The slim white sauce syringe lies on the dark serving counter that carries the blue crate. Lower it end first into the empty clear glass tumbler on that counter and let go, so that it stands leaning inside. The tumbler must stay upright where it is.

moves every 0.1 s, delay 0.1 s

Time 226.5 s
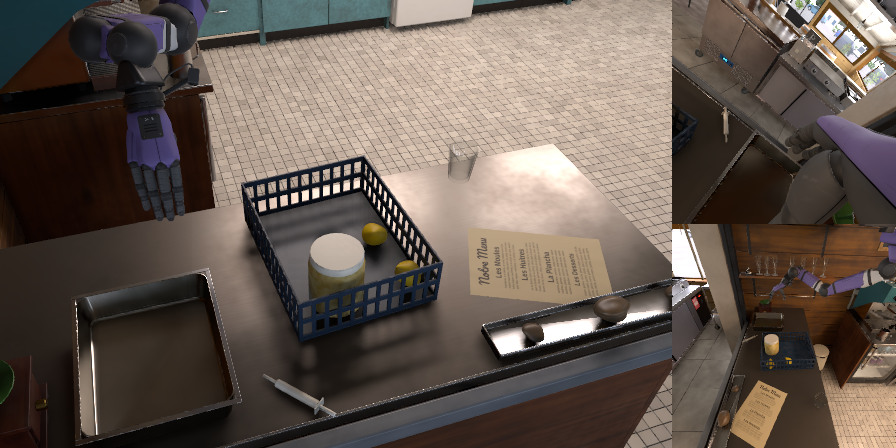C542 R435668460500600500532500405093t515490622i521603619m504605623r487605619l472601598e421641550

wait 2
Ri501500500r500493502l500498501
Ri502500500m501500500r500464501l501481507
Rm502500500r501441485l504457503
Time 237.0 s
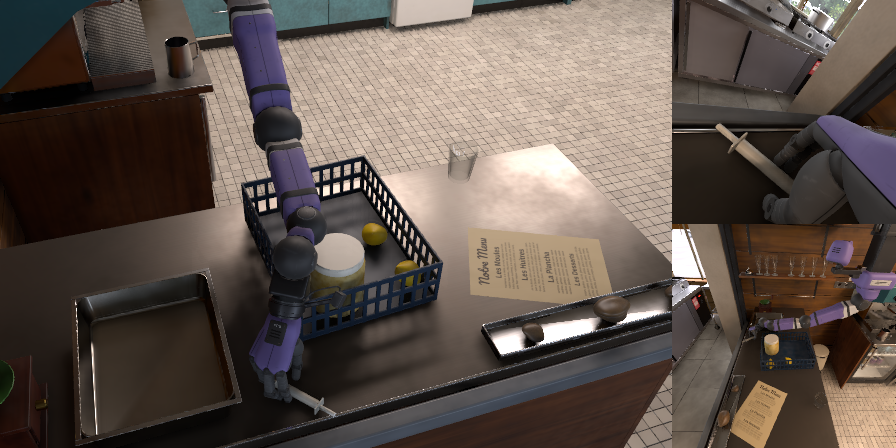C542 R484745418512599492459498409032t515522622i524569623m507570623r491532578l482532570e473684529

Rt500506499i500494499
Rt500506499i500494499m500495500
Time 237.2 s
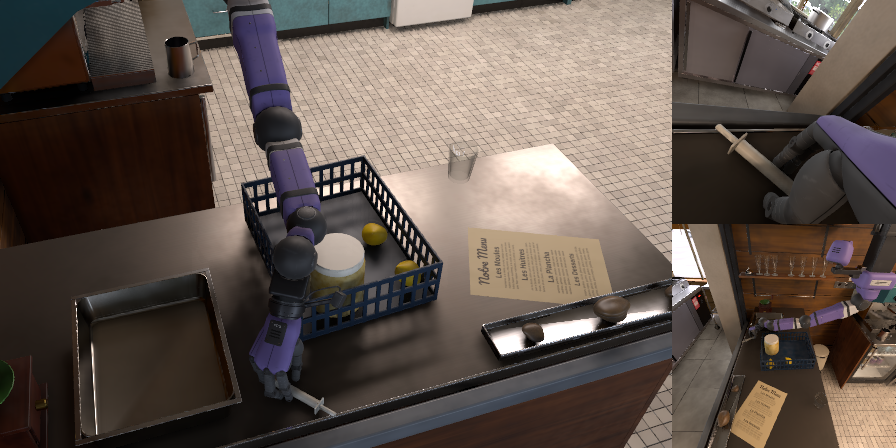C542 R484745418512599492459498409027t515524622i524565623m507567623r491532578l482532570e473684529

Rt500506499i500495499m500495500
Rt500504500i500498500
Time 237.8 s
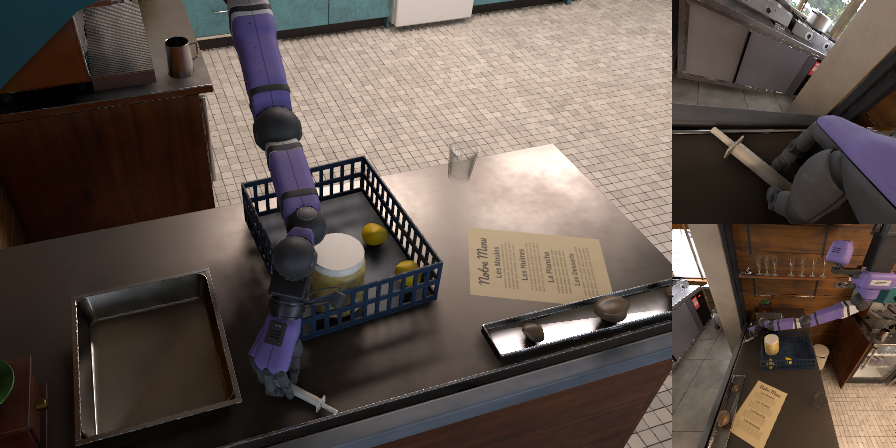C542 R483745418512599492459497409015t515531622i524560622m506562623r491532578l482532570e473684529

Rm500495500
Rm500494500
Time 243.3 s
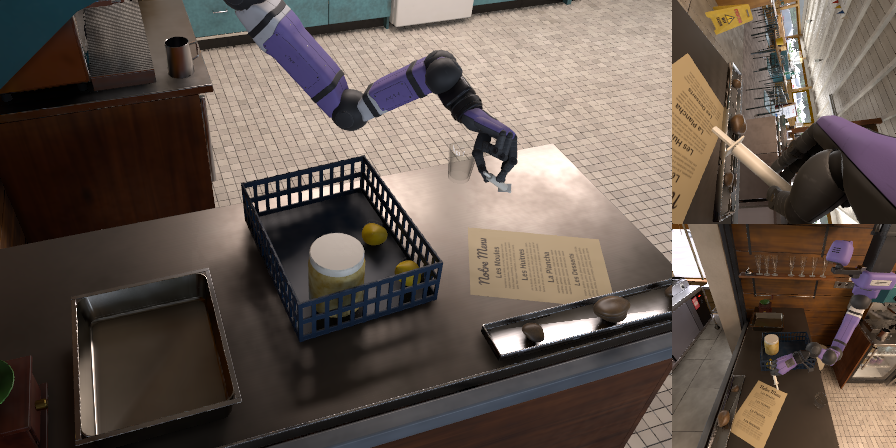C542 R584695512497570429591472469011t515531621i524558622m507556623r492528565l483531557e511708587

R508493554489485507500
R505495554489486506500
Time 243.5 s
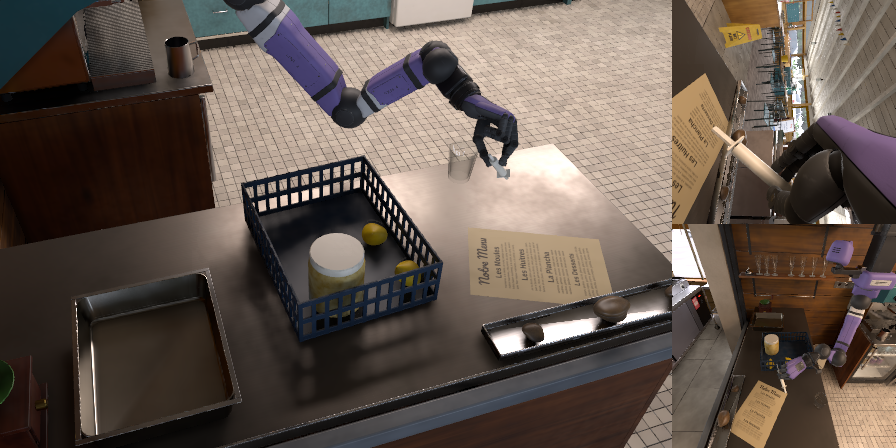C542 R586693523502565424595475481011t515531621i524558622m507556623r492528565l483531557e510710593

R503497554489486506500
R499499553488486506500
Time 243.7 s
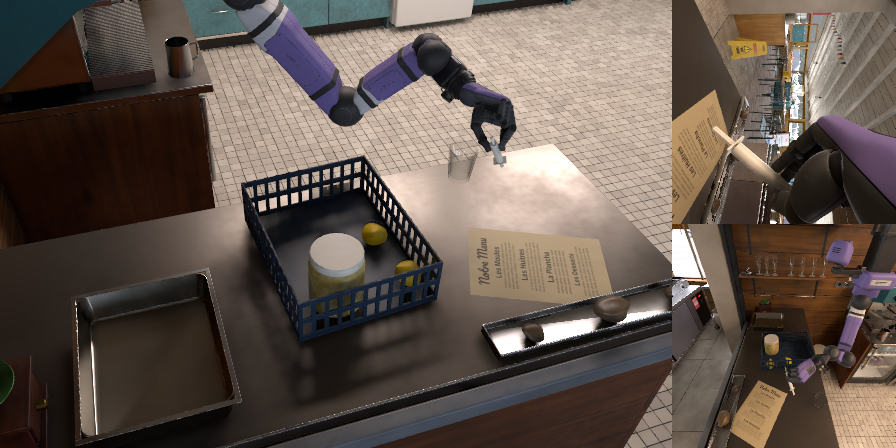C542 R587692535507558419597478493011t515531621i524558622m507556623r492528565l483531557e508713599

R496501553488486506500
R493504552488486505500
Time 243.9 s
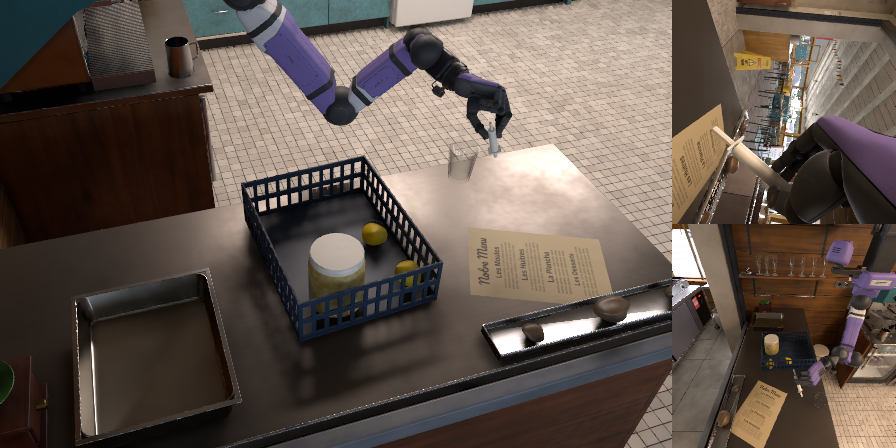C542 R587692545514551415598482505011t515531621i524558622m507556623r492528565l483531557e505716605

R491506550488486505500
R489508546489487504500
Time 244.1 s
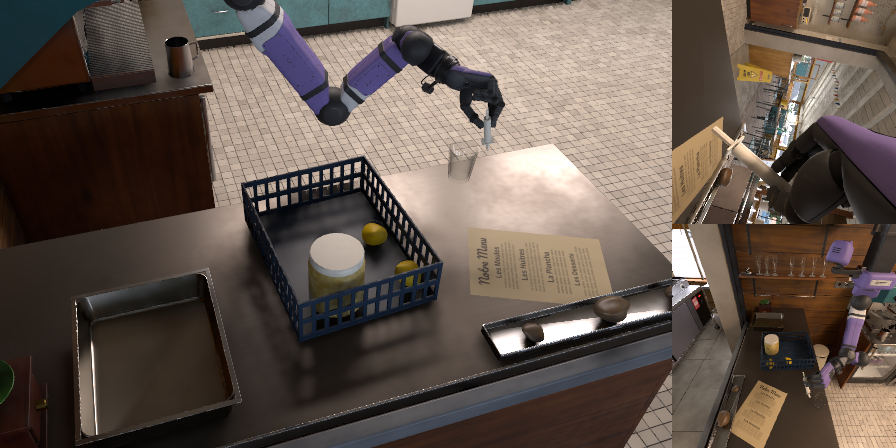C542 R585692556521544413598486516011t515531621i524558622m507556623r492528565l483531557e500719609

R489509541490489503500
R489509531491491503500
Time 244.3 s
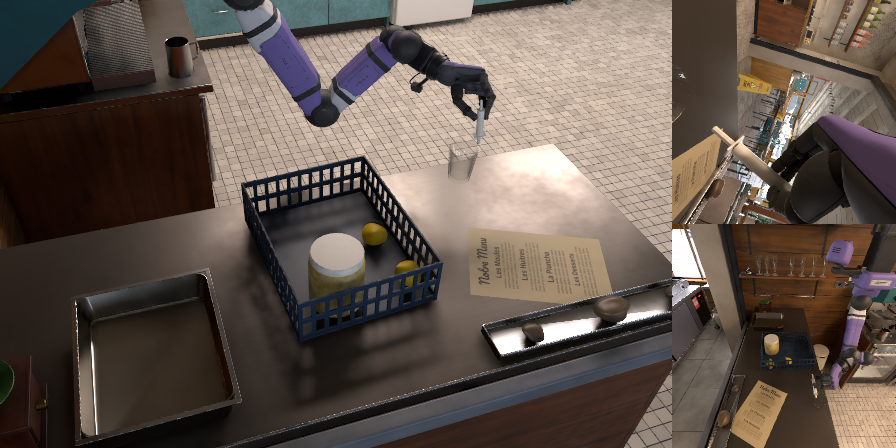C542 R584693563526540412597490524011t515531621i524558622m507556623r492528565l483531557e494723613

R491508523493493502500
R494505515495495501500
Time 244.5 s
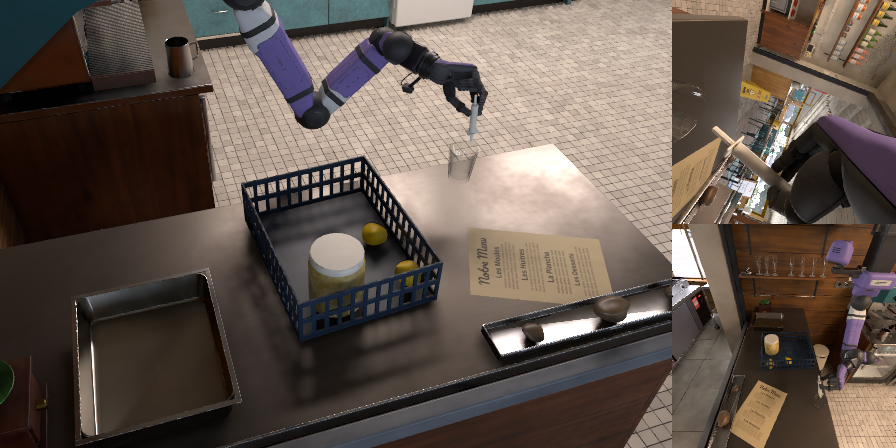C542 R581695572532533411595494532011t515531621i524558622m507556623r492528565l483531557e487726615

R496504510497497501500
R498502505
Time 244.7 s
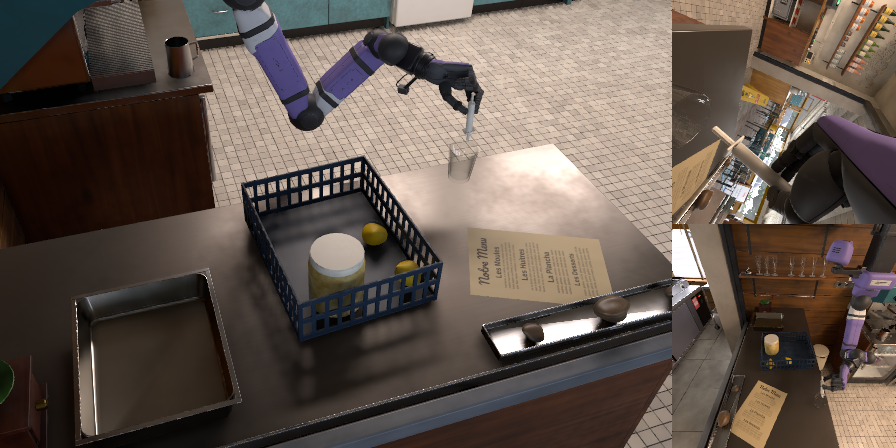C542 R580696574535530411593496535011t515531621i524558622m507556623r492528565l483531557e483728615

hold
hold
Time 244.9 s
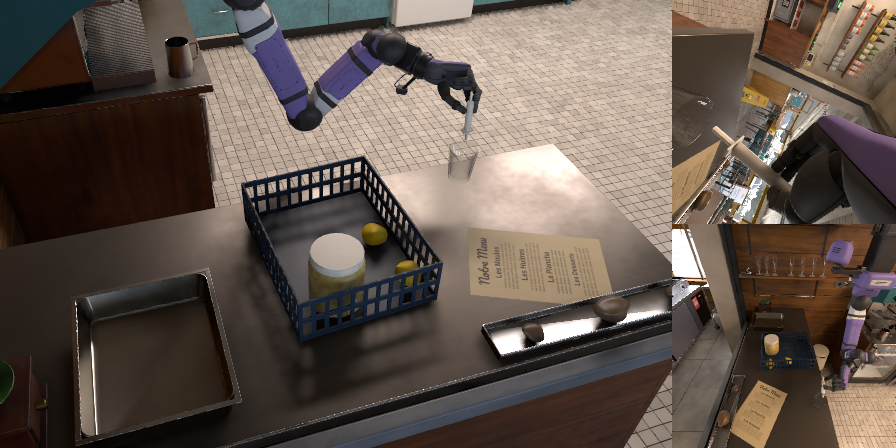C542 R580697575535530411593497536011t515531621i524558622m507556623r492528565l483531557e482728615

hold
R499507500
R498514500
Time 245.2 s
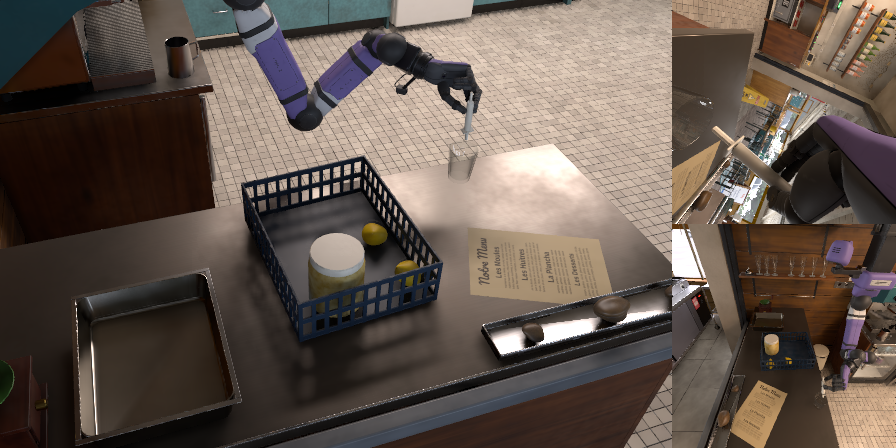C542 R580697575535530411593496536011t515531621i524558622m507556623r492528565l483531557e482728615

R498522500
R499525501
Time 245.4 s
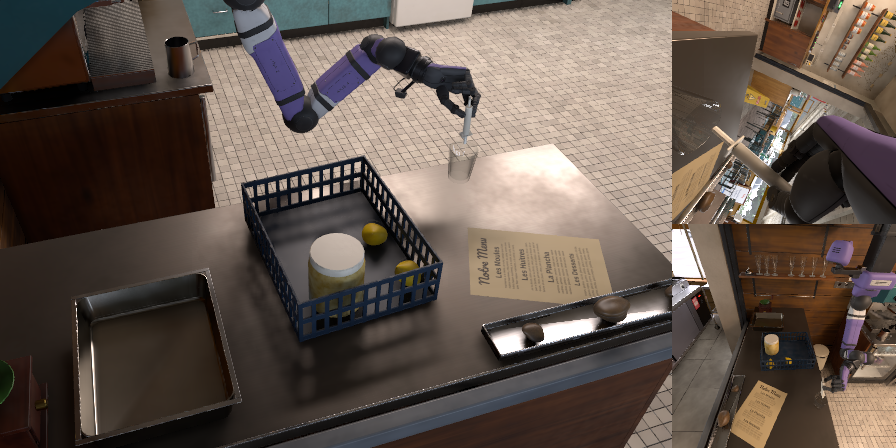C542 R579700575535530411593497535011t515531621i524558622m507556623r492528565l483531557e480729615

R500531502
R500533503
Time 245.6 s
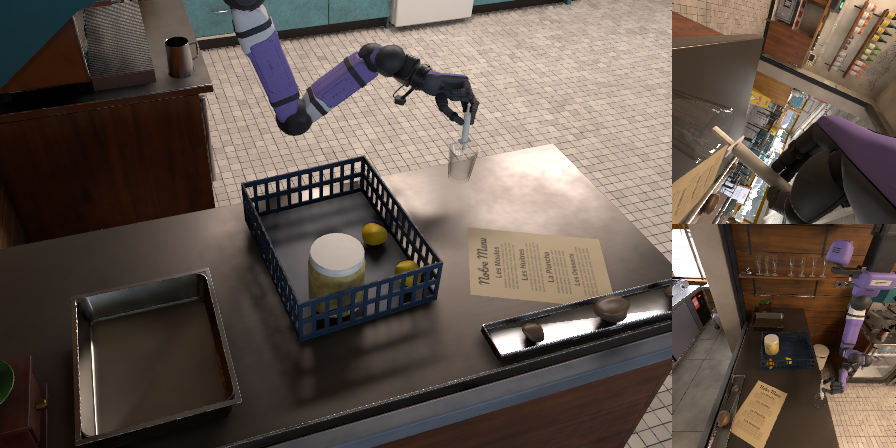C542 R579704575535530411593497535011t515531621i524558622m507556623r492528565l483531557e475730614

R501531503
R502526504
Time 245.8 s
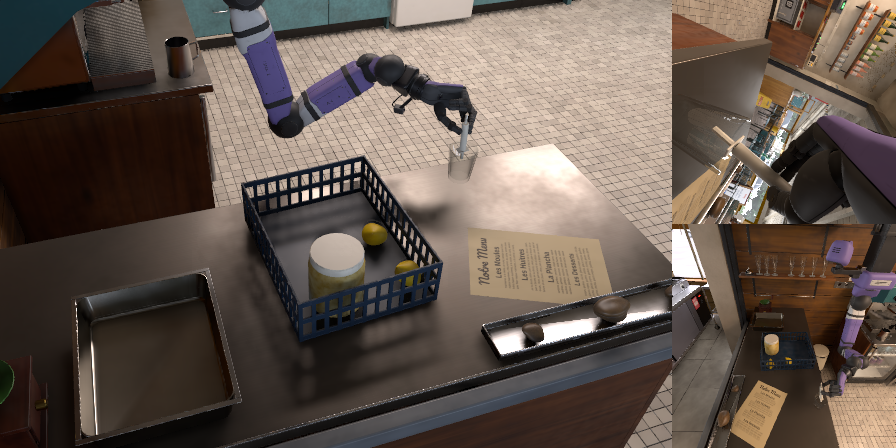C542 R579713576535530411593497535011t515531621i524558622m507556623r492528565l483531557e470732612

R502520503
R501516502500499500500
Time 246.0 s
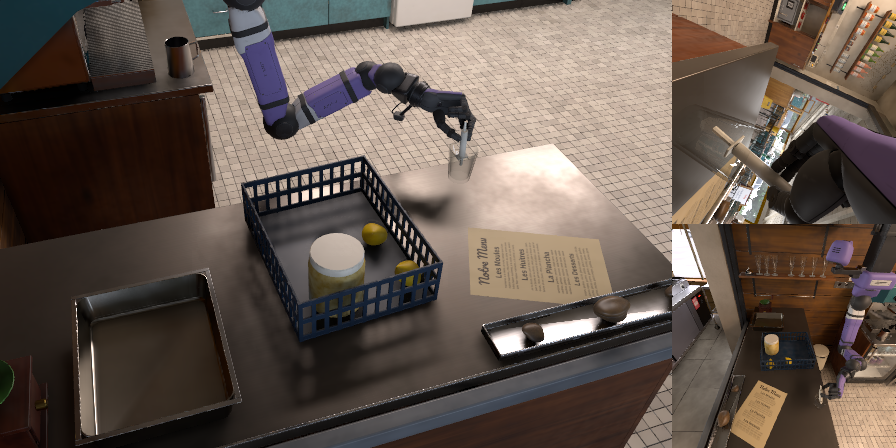C542 R580718577535530411593497535011t515531621i524558622m507556623r492528565l483531557e467732612

R501511501
R500508501
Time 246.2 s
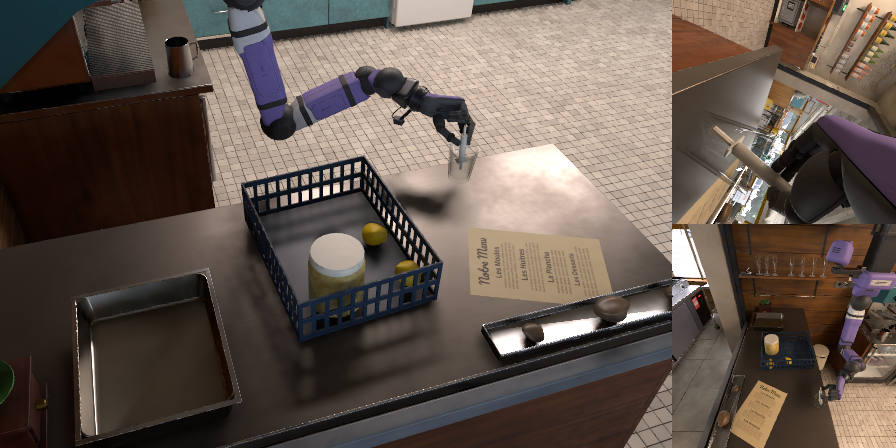C542 R580721577535530411593496536011t515531621i524558622m507556623r492528565l483531557e465733611

hold
hold
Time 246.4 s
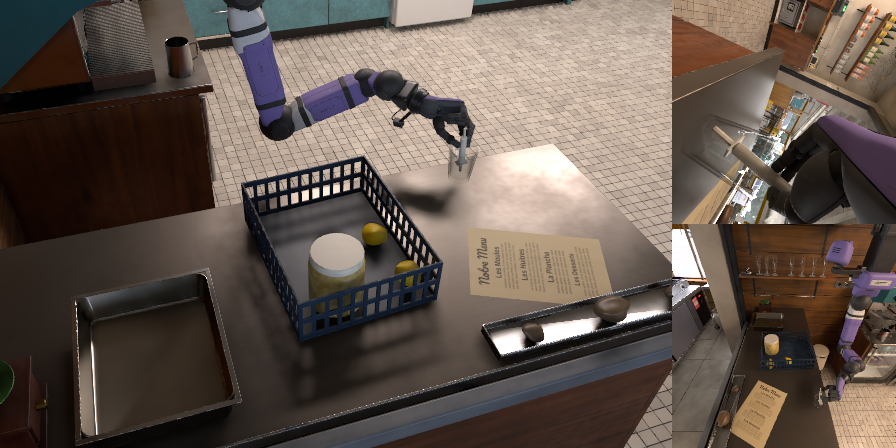C542 R580722577535530411593497536011t515531621i524558622m507556623r492528565l483531557e464733611

hold
Rt500509497i500498499m499495498r500500498
Rt500503499i500499500m500498499r500500499
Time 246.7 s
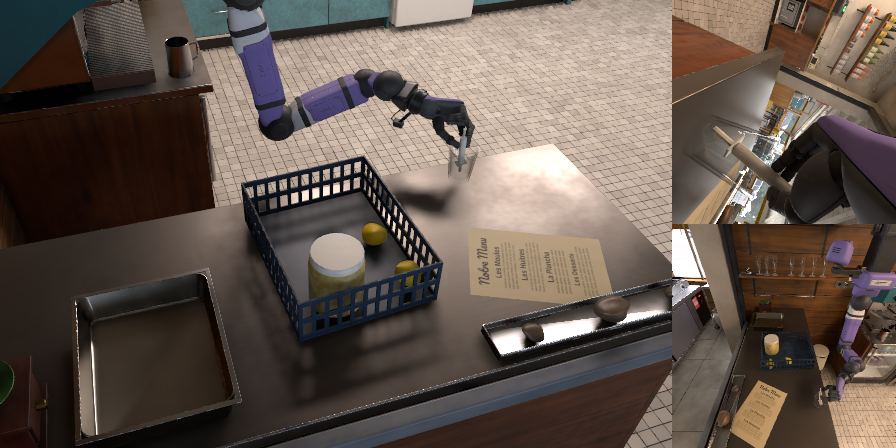C542 R580722577535530411593496536011t515531621i524558622m507556623r492528565l483531557e464733611

Rt500499500i500501500m500501500r500500501
Rt500498500i500502501m500502500r500500501
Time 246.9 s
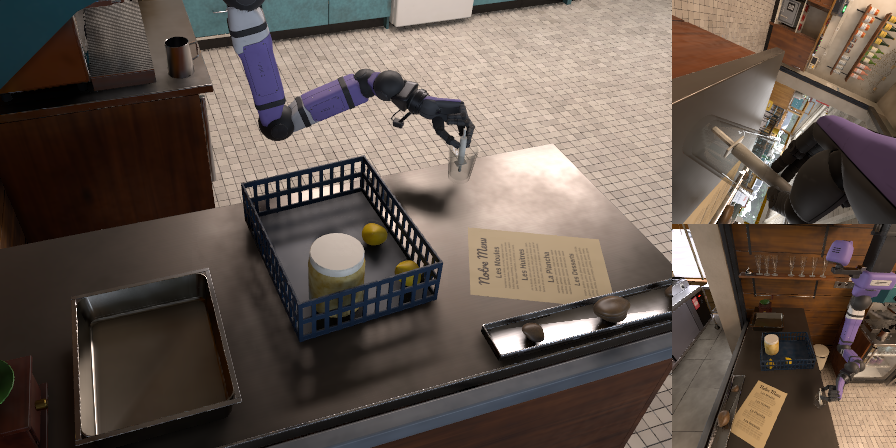C542 R580722577535530412593497536012t515531622i524558622m507557623r492528565l483531557e464733611

Rt500497500i500504501m500503500
Rt500496500i500505501m500504500r500500499
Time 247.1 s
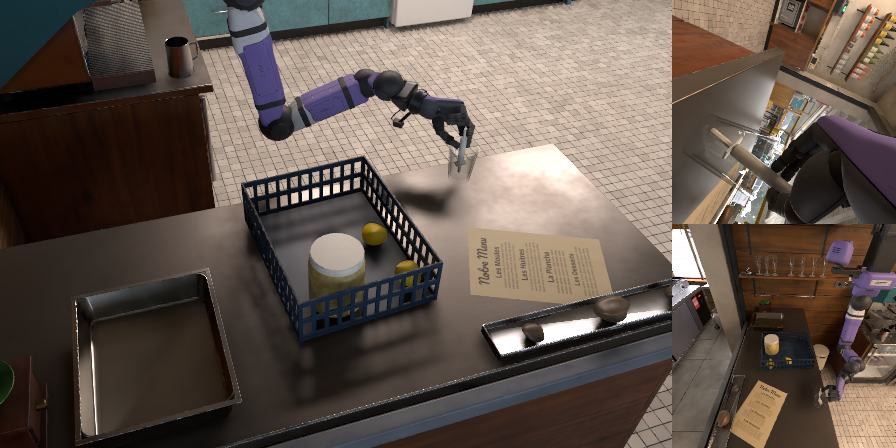C542 R580722577535530412593497536014t515529622i524559622m507558623r492528566l483531557e464733611

Rt500494500i500510501m500511500r500500503l500499504
Rt501498500l500500504
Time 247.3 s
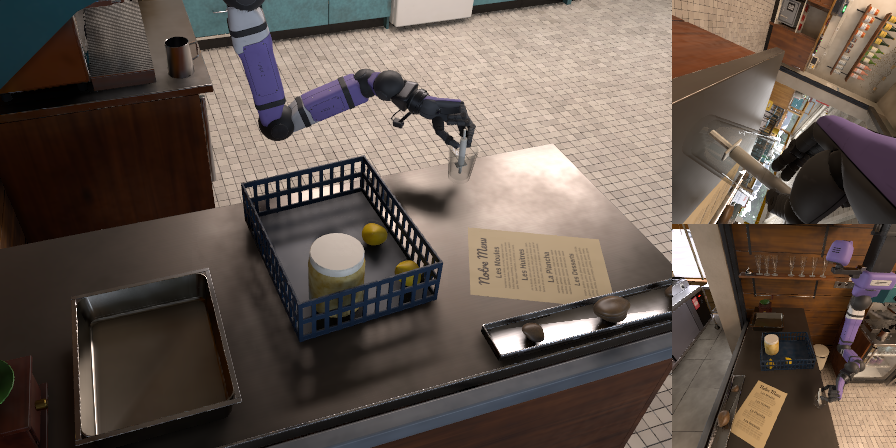C542 R580722577535530412593496536018t514527622i524562623m507560623r492528566l483531557e464733611

Ri500506500r499502509l500501509
Ri500502500l500501506
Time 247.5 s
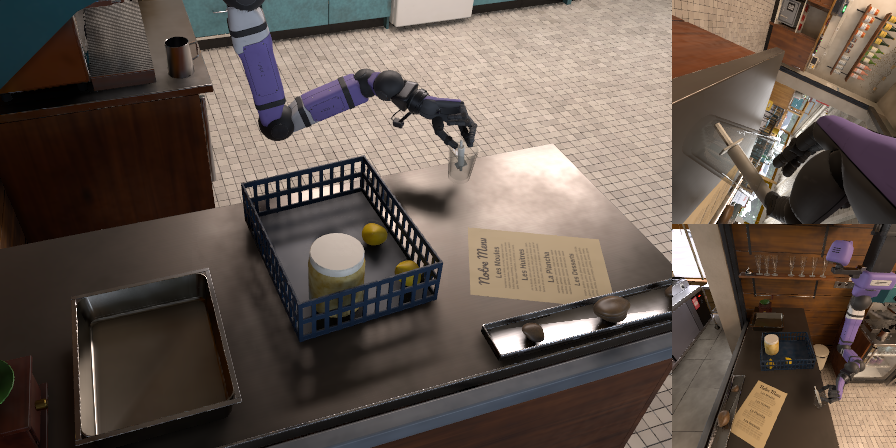C542 R580722577535530412593496536028t515524622i524568624m507567623r492528568l483530560e464733611

R500500501t500499500i500502499m500503499l500500503
R499498505t500490500i500510499m500510499r500501503l500500505
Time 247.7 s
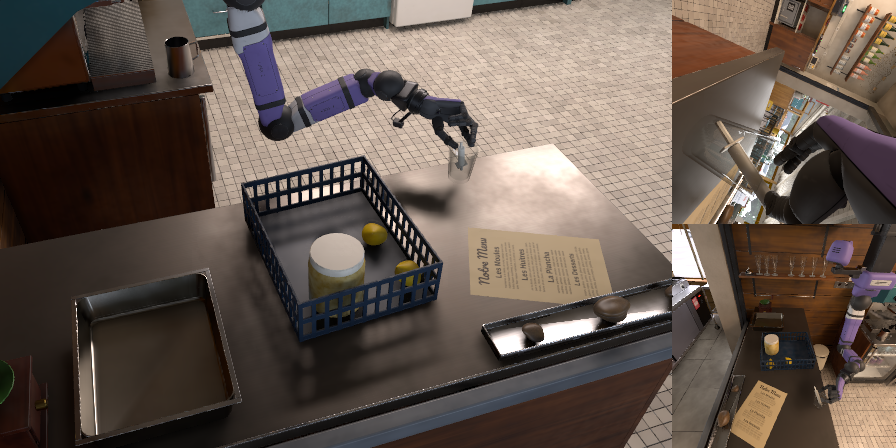C542 R580722577535530412593496536029t515525622i524570624m507569623r492530574l483531564e464733611

R497495510t500485501i500515500m500515500r500501503l500501505
R497489516t500487500i500513500l500501502
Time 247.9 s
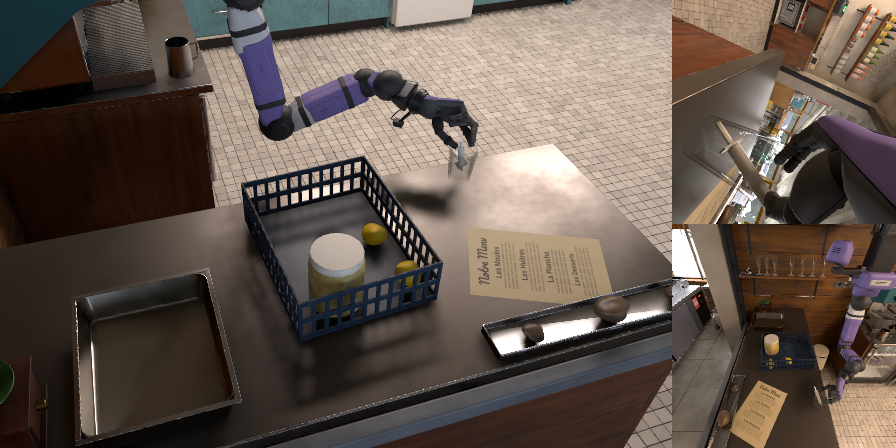C542 R580722578535530411593497536034t515523622i524572623m507572623r491530575l483531565e464733611

R498483520t500492500i500507500l500501502
R501476524l500501502
